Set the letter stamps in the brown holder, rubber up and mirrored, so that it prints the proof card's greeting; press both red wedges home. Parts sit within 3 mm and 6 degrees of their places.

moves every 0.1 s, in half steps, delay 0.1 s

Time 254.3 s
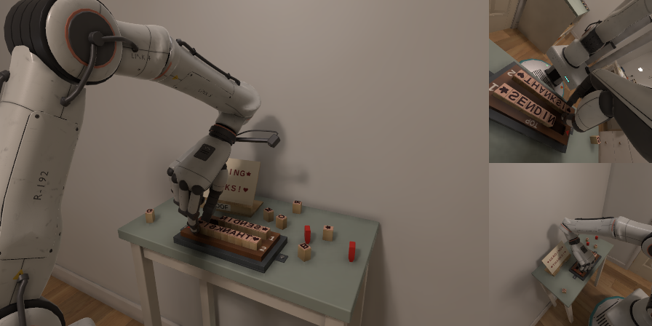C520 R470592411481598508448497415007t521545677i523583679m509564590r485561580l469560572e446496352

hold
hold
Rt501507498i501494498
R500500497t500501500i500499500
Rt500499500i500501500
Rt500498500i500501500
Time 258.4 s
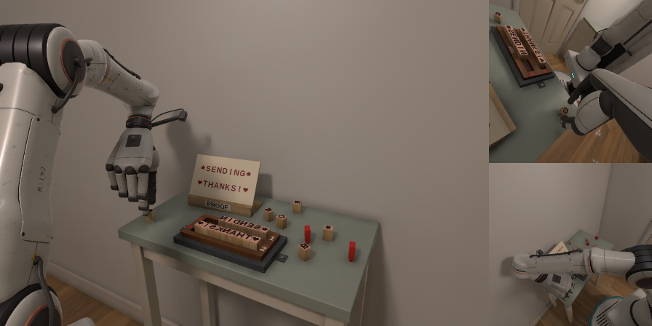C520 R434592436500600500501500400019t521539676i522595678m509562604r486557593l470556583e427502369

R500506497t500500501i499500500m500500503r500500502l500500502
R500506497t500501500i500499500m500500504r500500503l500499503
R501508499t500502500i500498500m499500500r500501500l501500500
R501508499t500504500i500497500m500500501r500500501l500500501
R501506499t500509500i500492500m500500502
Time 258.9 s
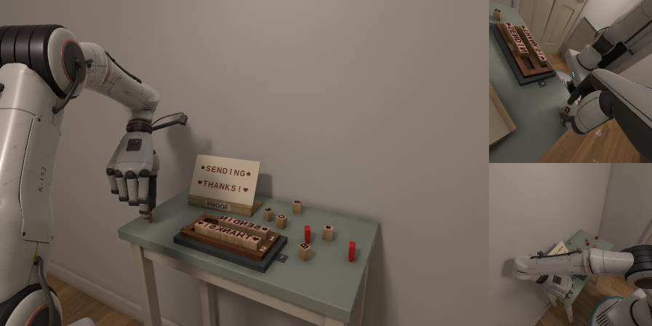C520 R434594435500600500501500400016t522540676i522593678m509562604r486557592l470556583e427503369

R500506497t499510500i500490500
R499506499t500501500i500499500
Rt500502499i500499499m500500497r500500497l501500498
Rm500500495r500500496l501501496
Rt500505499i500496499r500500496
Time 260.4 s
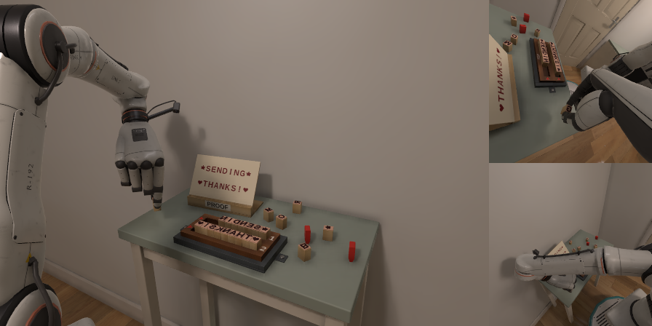C520 R442587433497600503546504411006t521548676i522586678m510563591r485559580l469559573e425495356

R542498485503432500500
R543498483504430501500
R543498483504430501500
R542498482503432503500
R541498483503432503500
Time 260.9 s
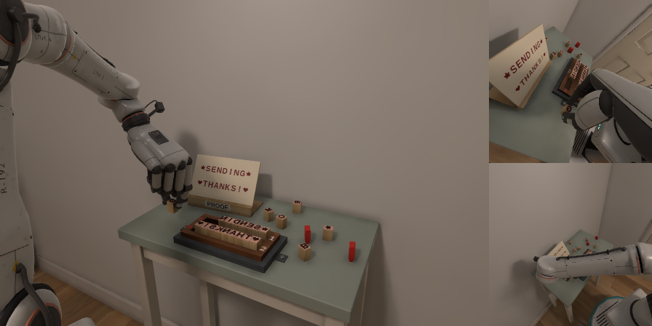C520 R454587429492600503591508458006t521548676i522586678m510564589r486561579l469559572e426488335

R542498485503432503500
R542498485501432501500
R542498485501432501500
R542498485503432503500
R542498485502436504500
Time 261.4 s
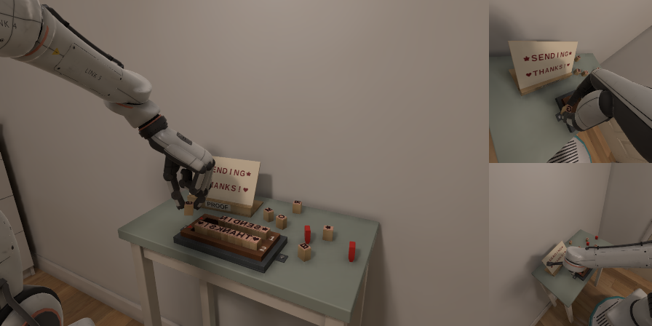C520 R464587425488599497598512516006t521548676i522586678m510564589r486561579l469559572e426486319

R538498486500440503500
R536498488501442501500
R534500488501448501500
R531500488499454501500
R528498491499458501500
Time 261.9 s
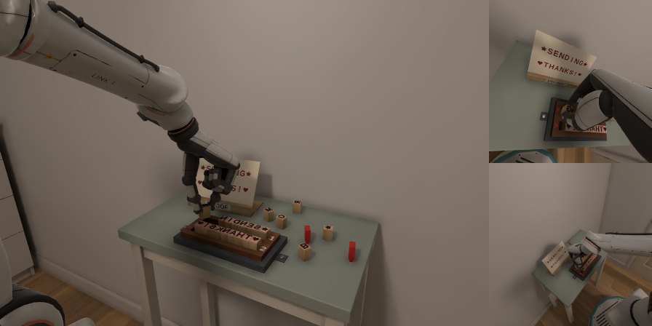C520 R474587422488599489573516567006t521548676i522586678m510564589r486561579l468559572e423487312

R527498492501460501500
R520502494501472501500
R510508495500486500500
R503506497
R500502497
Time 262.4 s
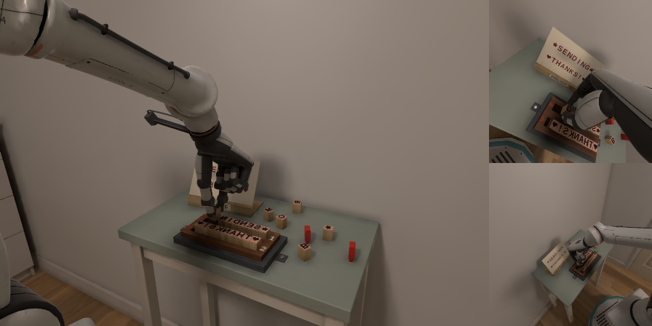C520 R479588420491598485548518586006t521548676i522586678m510564589r486561579l468559572e424487315

hold
hold
hold
R500500497
R503504494
R505506494501502501500
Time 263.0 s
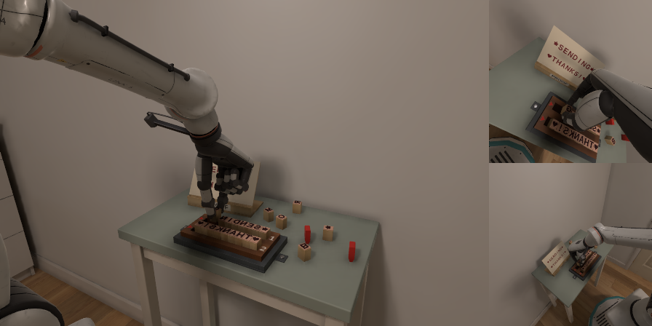C520 R480588420491598485549518586006t521548676i522586678m510564589r486561579l468559572e424487314

R506508497
R503508500
R501508499506500497500
R498506496511500494500
R497504489518500490500
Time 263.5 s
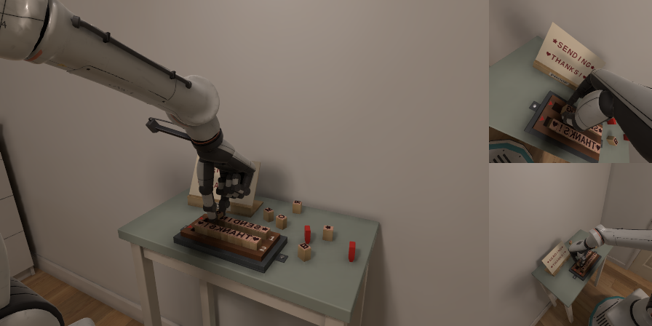C520 R480591420491599488549515586006t521548676i522586678m510564589r486561579l468559572e424487315

R495502485521500487500
R495500487518500490500
R498500493
hold
hold
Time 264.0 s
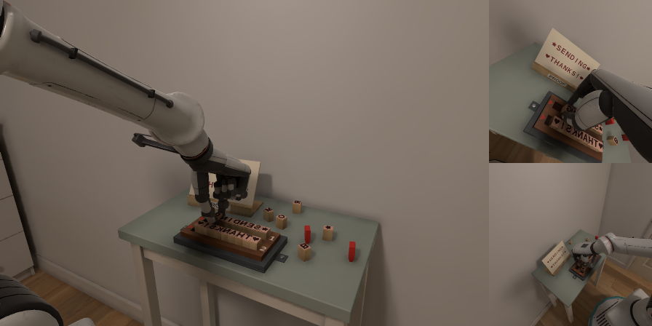C520 R480591418499600501550499587006t521548676i522586678m510564589r486561579l468559572e418488306

hold
R499500499t501505499i501495499
R499502499t500499500i500501500
R500500500
Rt500498500i500501500
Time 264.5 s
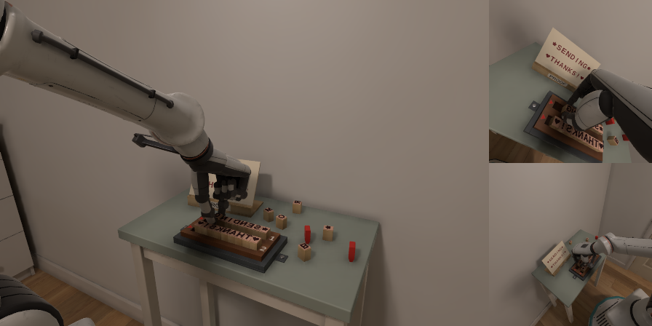C520 R480592418499600501550500587007t521548676i522588678m510564589r486561579l468559572e418488306

R501498501t500497500i500501500
R501494501t500496500i499503500
R503486500t500493500i499505500m500501505r500499502l500499502
R501476499t500497500i499502500m500500506r501495505
R504466498500498500500t500493500i500505500m500499505r500497508l501498507
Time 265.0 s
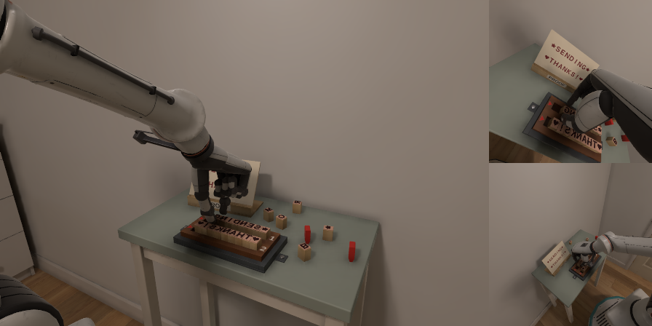C520 R480590419499600501550500587016t521542676i521593678m510564592r486560581l468558573e418488306

R508462497500494500500m499497507r500499505l501499505
R522474494500486500500m499499505r500500503l502497505
R537490493497478500500r500500503l501498504
R545500493497472500500m500500503l501499505
R549500492500468500500m500500503r500500503l501500503
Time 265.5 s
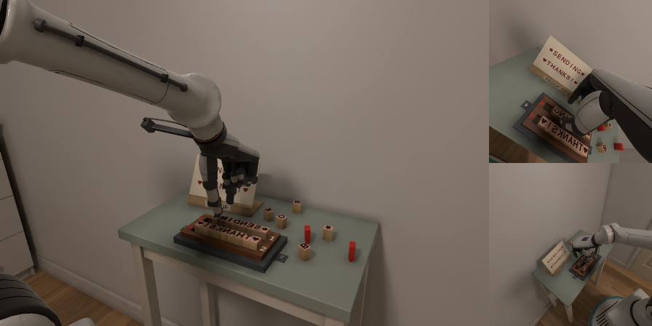C520 R487583418499600500535501594022t521536676i521597678m509562600r486557589l470555582e419487310

R553500490500466500500m500500503r500500503l500500502
R562500490500460500500m500500503r500500503
R568502490500454500500m500500503r500500503l500501501
R577502488500448500500
R583500488499444499500
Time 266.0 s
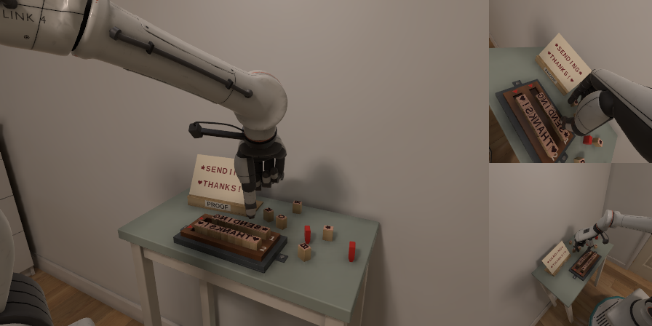C520 R505583416499600500494499600022t521536676i522597678m509561605r486557594l470556585e434487324

R587500486499440499500m500501501
R592502485499438499500
R592502485497440500500
R589502485497440500500
R580504488497444500500
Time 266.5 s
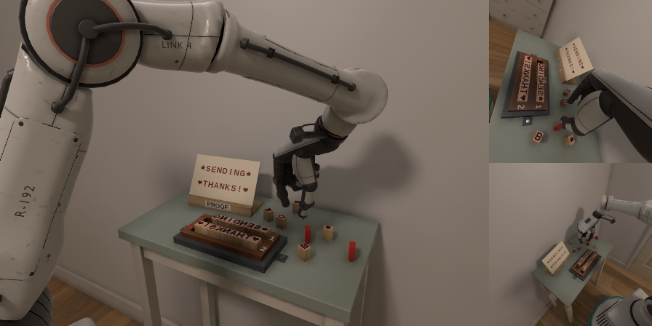C520 R529583413500600501441499581023t521536676i522597678m509562605r486557594l470556585e465499339

R575504488497448500500
R565510490497456500500
R546524492497468500500
R527534495496480499500
R510528498
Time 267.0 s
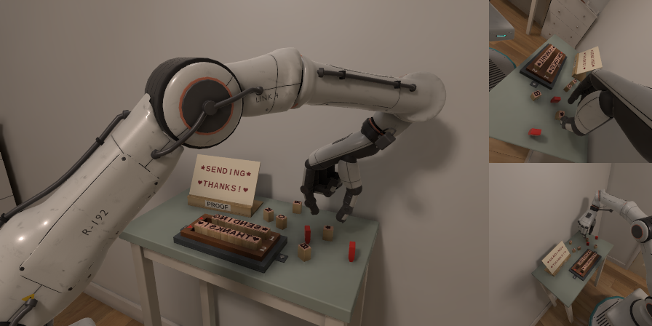C520 R544587411499600501417499556023t521536676i522597678m509562605r486557594l470556585e483514347

R501514499
R499504499
hold
hold
hold
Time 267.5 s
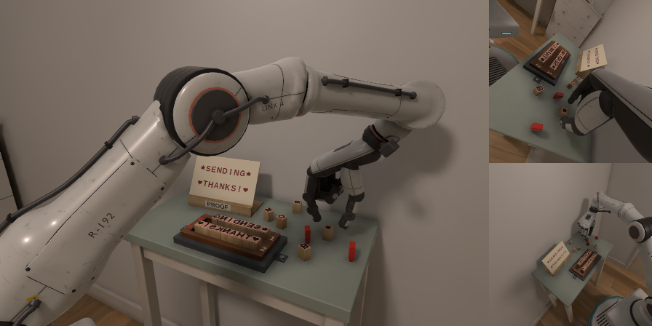C520 R545590411500600500416500554023t521536676i522597678m509562605r486557594l470556585e485517349

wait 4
R496498499
hold
hold
hold
R500500500t500501500i500498500
R496504502501502499500t500504499i500496499m500500497r500500497l500500498
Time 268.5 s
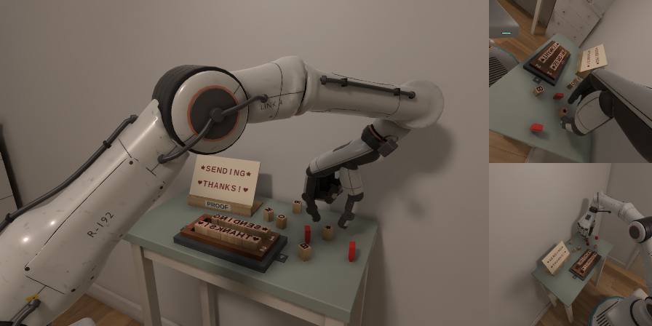C520 R545590411500600500416500554022t521536676i522597678m509562605r486557594l470556585e485517349

R494508503t500503500i500497500m499500500r499500500l501500500
R496506502500502500500t500503500i500497500m500500499r500500499l500500499
R499508499t500498500i499500500m500500502r500500501l500500501
R499508499t500501500i500498499m500500501
R499508499t500500501i499500500
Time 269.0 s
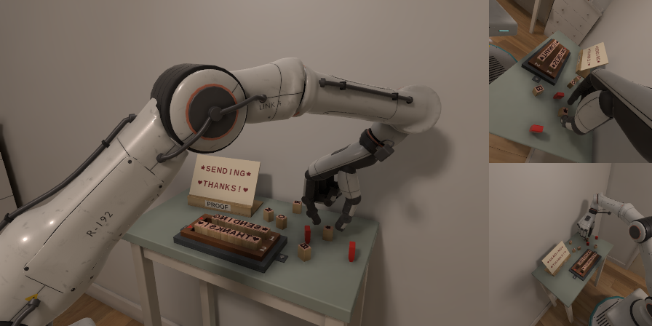C520 R544593411500600500417500555018t521538676i522594678m509562605r486557593l470556584e485516349

R499506499
R500508497t500502500i500497500
R500508497t500508500i501491500
R499508499t500509500i501491500
R497506500t500505499i500497499m500500499r500500499l501500498
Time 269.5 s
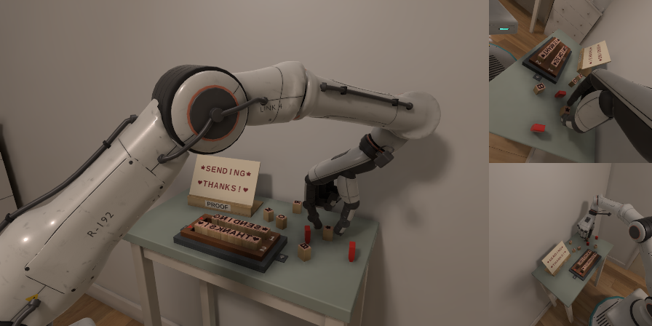C520 R544595411500600500417500555010t521544677i522588678m509562605r486557593l470556585e485517349

R499506499t500505499i500498499m500500496r500501496l501500496
Rt500505499i500496499m500500495r500500496
R499500499m500500495r500500496l500501497
Rm500500496r500501497l500501497
hold
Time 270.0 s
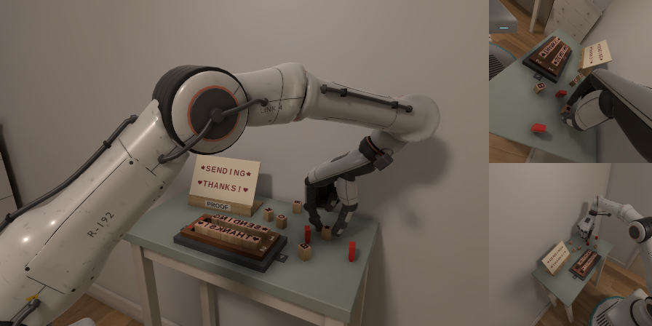C520 R544596411500600500417500555007t521546677i522586678m509562599r486557588l470557579e485517349

R499496499t501507498i501494498m500500498r499501498
R499486499t501511497i501491497m500500496r499501497l500501498
R493468499500504500500t502512497i502490497m500500496r500501496l500501497
R479444502501514499500t501512497m500500496r500501496l501501497
R461432507500526497500m500500496r500501496l501501497
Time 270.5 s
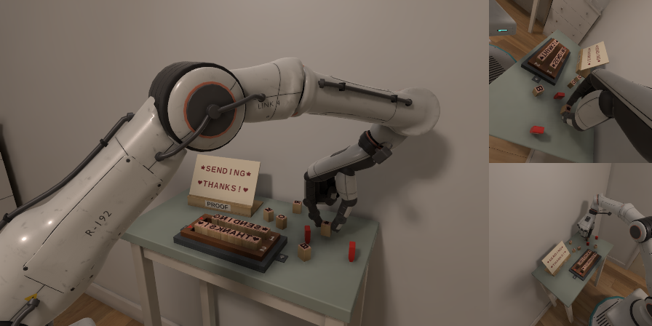C520 R543592411500600500418500558006t521548677i522586678m509562594r486559584l469558576e484516348

R441438510498538496500t501511497i501489497m500501496l500501497
R428452512496546496500r500501497
R420470512496552496500
R413486514497560494500m500501499r499502499
R410494514497560494500
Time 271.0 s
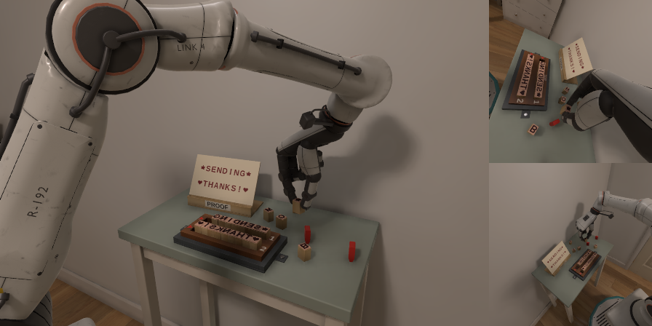C520 R525579414503600495449506586006t521548677i522586678m509563590r486560580l469559573e462497339

R411496515496560496500
R414498515497558497500
R421498513497552497500
R425496512497548497500
R431498512496546499500
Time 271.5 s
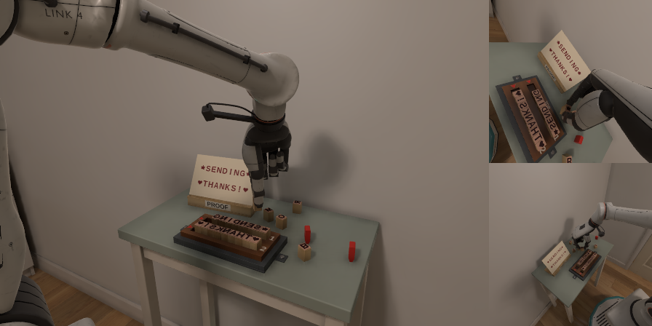C520 R502579418501599488501512599006t521548677i522586678m509564589r485561580l469559573e435487326

R437498512497544500500
R437498512496542502500
R437496512496542502500
R439500512497542503500
R447504510499538501500
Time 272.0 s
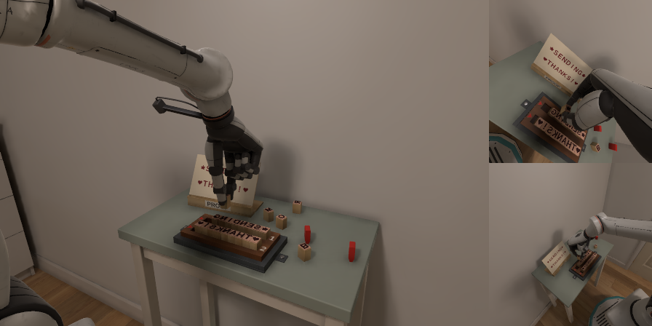C520 R484579421495599484542517589006t521548677i522586678m509564589r485561580l469559573e424486316

R453514506497532503500
R472530504499518501500
R490542502499506501500
R497534500
R499518499501502501500
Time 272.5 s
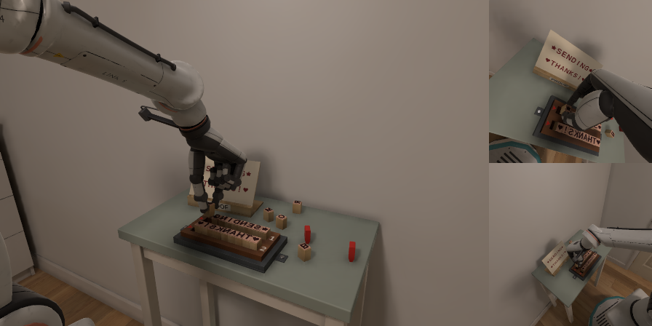C520 R476587422490598483558519579006t521548677i522586678m510564589r485561580l469559573e424486315

R500506497
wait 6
R501500499
hold
hold
R501498499
R504500496500498500500
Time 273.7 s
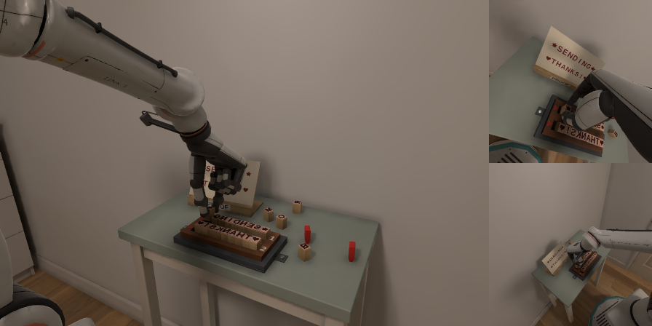C520 R476588422490598484559519579006t521548677i522586678m509564589r485561580l469559573e424486315

R505502494501496499500
R507504496503496500500
R506506500
R503508500501500499500
R498508496508500494500
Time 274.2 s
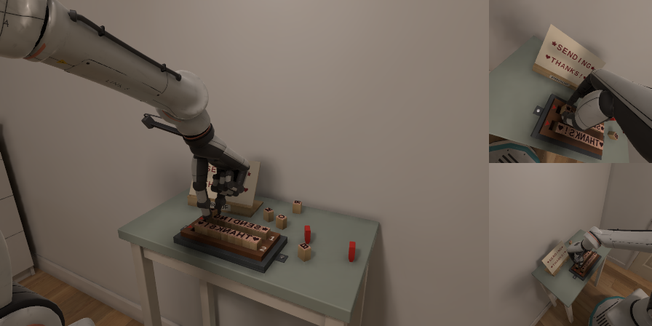C520 R477590422490598485557518580006t521548677i522586678m509564589r485561580l469559573e424486315

R497506492517500491500
R494502486521500490500
R494500486519500488500
R497502492
hold
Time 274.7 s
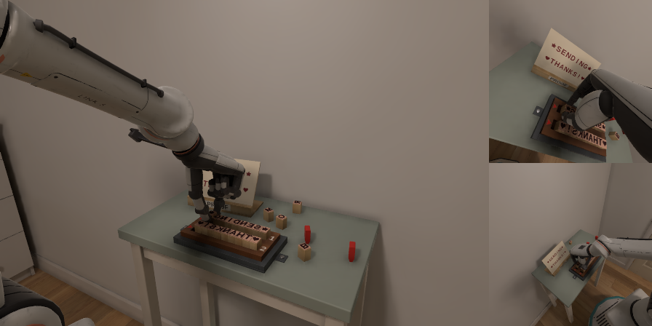C520 R477591420499600499558501582006t521548677i522586678m510564589r485561580l469559573e420487306

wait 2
R501500499t500509497i502491497
Rt500504499i501496499
Rt500499500i500501500
R500498500t500499500
R501496501t500498500i499502500
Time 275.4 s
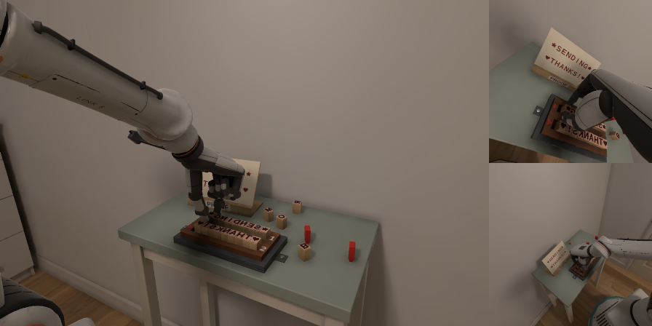C520 R477592420499600499558501582008t521547677i522587678m509564589r485561580l469559573e419487306

R501494501t500498500i499502500
R503488500t500495500i499504500m500500501r500500501l500500501
R501478499t500497500i500502500m500501505r500500504l500500504
R503462497t500493500i500507500m500498509r500500506l500499505
R510454495t500494500m500495508r500498505l501497507
